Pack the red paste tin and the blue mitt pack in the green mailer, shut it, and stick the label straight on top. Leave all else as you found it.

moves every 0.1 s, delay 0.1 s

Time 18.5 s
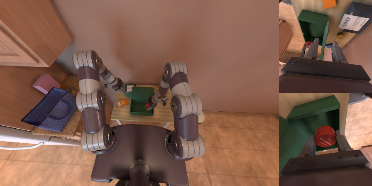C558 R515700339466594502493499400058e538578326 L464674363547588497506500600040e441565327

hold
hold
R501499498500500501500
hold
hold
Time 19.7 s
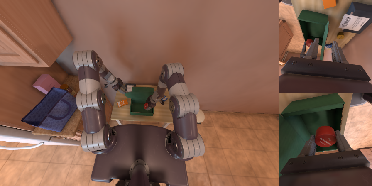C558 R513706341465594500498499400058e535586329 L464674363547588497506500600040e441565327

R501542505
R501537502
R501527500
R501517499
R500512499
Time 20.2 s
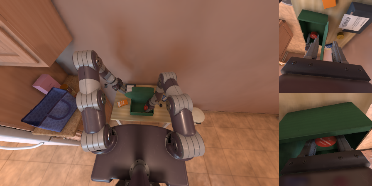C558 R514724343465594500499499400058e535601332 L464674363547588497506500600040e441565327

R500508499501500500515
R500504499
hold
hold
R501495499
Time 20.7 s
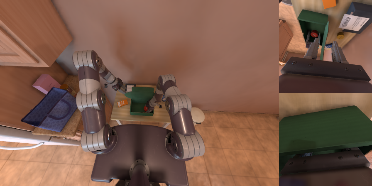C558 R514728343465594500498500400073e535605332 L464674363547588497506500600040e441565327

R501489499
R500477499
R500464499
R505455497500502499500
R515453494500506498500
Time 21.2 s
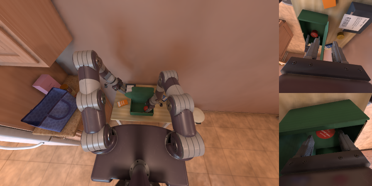C558 R514714343466594501497501400073e536591330 L464674363547588497506500600040e441565327

R530462491500512497500
R548476489501518496500
R547489491501517496500
R527496494e517494499 Le500501500
Re504498507 Le500501499
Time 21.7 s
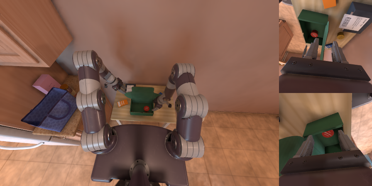C558 R532703340472596510474503403073e547579325 L463674363547588497506500600040e441565327

R500500499500500499500
Re499500507 Le500501499
R506499499500502499511
R530502501501510495500
R553503507502518491500
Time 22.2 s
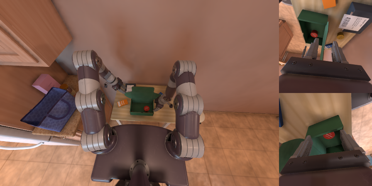C558 R537702341476596512469504405084e551577327 L464673363547588497506500600040e442564326

R562505517502520489500
R560506529502518488500
R553506540500515487500
R544505545499514487500
R530504539499511490500
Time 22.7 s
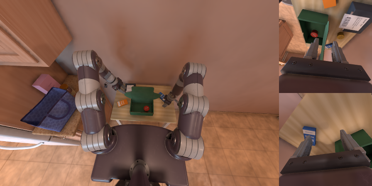C558 R565706356500599517444514418084e561582328 L464673363547588497506500600040e441564327

R515502529498508494500
R508501523497507496500
R507502522497506497500
R507503521498506497500
R498505523496508500500 L500499499
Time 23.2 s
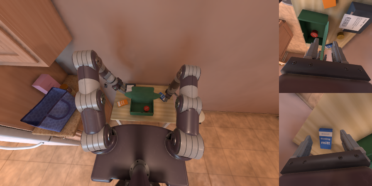C558 R571708368510599511435515425084e559588331 L464673363547588497506500600040e441564326

R483508528493511505500
R475508525492510508500
R478505517495506508500
R488502507498503505500
R495500501
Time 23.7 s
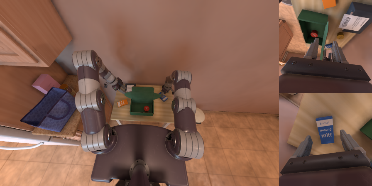C558 R562711378501600500425501434084e556599333 L464673363547588497506500600040e441564326

hold
R500499499
hold
R500503500500501500500
R500508501
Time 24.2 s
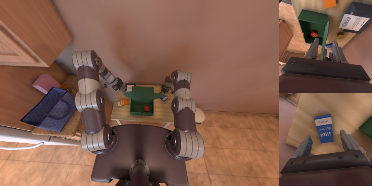C558 R562712379500600500424500435084e555601334 L464673363547588497506500600040e441564326

R500516501500502500500
R500523501500502500497
R500527501
R500527501501501500497
R500522499501501500496
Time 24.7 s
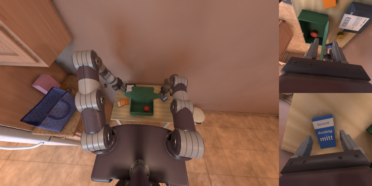C558 R561722380500600499423500436078e555611334 L464673363547588497506500600040e441564326

R500517499
R500510499
hold
hold
R500499499500500500497
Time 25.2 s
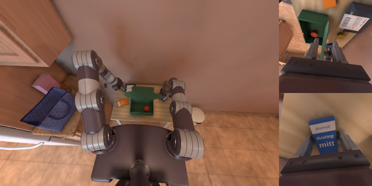C558 R561729380500600500422500437077e555619334 L464673363547588497506500600040e441564326

hold
R500499499500500500497
hold
R500499499500500500497
hold
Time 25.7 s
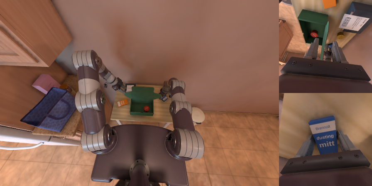C558 R561729380500600500422500437068e555620334 L464673363547588497506500600040e441564326

R500499498500500500497
hold
R500498499501500500497
hold
R500499499500500500497
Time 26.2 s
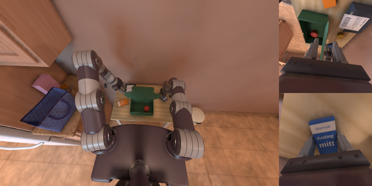C558 R561729380500600500422500437062e555619334 L464673363547588497506500600040e441564326

hold
R500499499500500500497
hold
R500499499500500500497
hold
R500499499500500500497
hold
R500499498500500500497
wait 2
R500498499
R500493499
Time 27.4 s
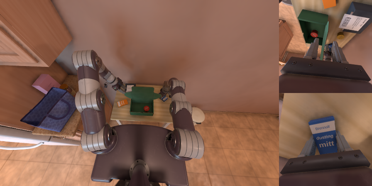C558 R561729380500600500422500437057e555619334 L464673363547588497506500600040e441564326

R500486499
R500475497
R502467492500501500500
R509468475499505501500
R515475458499509502500
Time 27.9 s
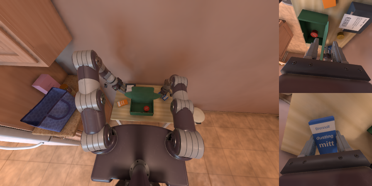C558 R562718378500600500422500438057e557604334 L464673363547588497506500600040e441564326

R516480447498511502500
R510482444498512501500
R496482444497512500500
R481482447497513499500
R466482457497513499500
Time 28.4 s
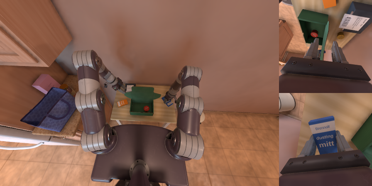C558 R565709352498600498411497455057e560584329 L463673363547588497506500600040e441564326

R454484467497513498500
R447486477498513498500
R444489484498513499500
R442492491499512499500
R441495497500512499500
